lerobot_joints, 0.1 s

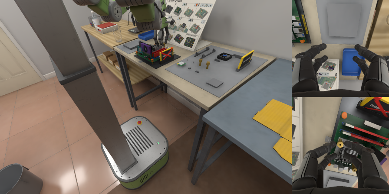R joints -42 11 28 64 132 131 -24, 436 117 871, 0 0 -100, -95 -30 0, 20, tips 18 -18 146, 18 18 147, -18 17 146, -18 -17 146. L joints 27 0 40 79 105 165 -15, 456 392 943, 0 0 -100, 3 100 0, 72, tips 18 44 147, 18 -44 147, -18 -44 147, -18 44 147. Torso joints 770. Base. Camera -133 -555 1193, 37 65 -66, 80 -58 -13
{"right_j1.pos": -41.5, "right_j2.pos": 11.4, "right_j3.pos": 28.3, "right_j4.pos": 64.2, "right_j5.pos": 132.3, "right_j6.pos": 130.9, "right_j7.pos": -23.8, "right_grip.pos": 16, "right_thumb_x.pos": 18.1, "right_thumb_y.pos": -17.9, "right_thumb_z.pos": 146.3, "right_index_x.pos": 18.4, "right_index_y.pos": 18.1, "right_index_z.pos": 146.6, "right_middle_x.pos": -18.4, "right_middle_y.pos": 16.7, "right_middle_z.pos": 145.9, "right_ring_x.pos": -18.4, "right_ring_y.pos": -16.9, "right_ring_z.pos": 146.0, "left_j1.pos": 27.4, "left_j2.pos": 0.0, "left_j3.pos": 39.9, "left_j4.pos": 78.6, "left_j5.pos": 104.8, "left_j6.pos": 165.1, "left_j7.pos": -14.5, "left_grip.pos": 57, "left_thumb_x.pos": 18.4, "left_thumb_y.pos": 43.9, "left_thumb_z.pos": 146.6, "left_index_x.pos": 18.4, "left_index_y.pos": -43.7, "left_index_z.pos": 146.6, "left_middle_x.pos": -18.4, "left_middle_y.pos": -43.7, "left_middle_z.pos": 146.6, "left_ring_x.pos": -18.4, "left_ring_y.pos": 44.0, "left_ring_z.pos": 146.6, "t1.pos": 770.5, "forward.pos": 0.0, "left.pos": 0.0, "turn_left.pos": 0.0}

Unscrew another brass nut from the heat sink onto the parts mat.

{"right_j1.pos": -40.9, "right_j2.pos": 14.5, "right_j3.pos": 24.0, "right_j4.pos": 65.5, "right_j5.pos": 132.0, "right_j6.pos": 131.3, "right_j7.pos": 5.7, "right_grip.pos": 16, "right_thumb_x.pos": 18.1, "right_thumb_y.pos": -18.4, "right_thumb_z.pos": 146.3, "right_index_x.pos": 18.4, "right_index_y.pos": 18.2, "right_index_z.pos": 146.6, "right_middle_x.pos": -18.4, "right_middle_y.pos": 17.5, "right_middle_z.pos": 146.1, "right_ring_x.pos": -18.4, "right_ring_y.pos": -17.5, "right_ring_z.pos": 146.1, "left_j1.pos": 27.4, "left_j2.pos": 0.0, "left_j3.pos": 39.9, "left_j4.pos": 78.6, "left_j5.pos": 104.8, "left_j6.pos": 165.2, "left_j7.pos": -14.5, "left_grip.pos": 57, "left_thumb_x.pos": 18.4, "left_thumb_y.pos": 44.2, "left_thumb_z.pos": 146.6, "left_index_x.pos": 18.4, "left_index_y.pos": -43.5, "left_index_z.pos": 146.6, "left_middle_x.pos": -18.4, "left_middle_y.pos": -43.5, "left_middle_z.pos": 146.6, "left_ring_x.pos": -18.4, "left_ring_y.pos": 44.2, "left_ring_z.pos": 146.1, "t1.pos": 770.4, "forward.pos": -0.1, "left.pos": -0.1, "turn_left.pos": 0.0}
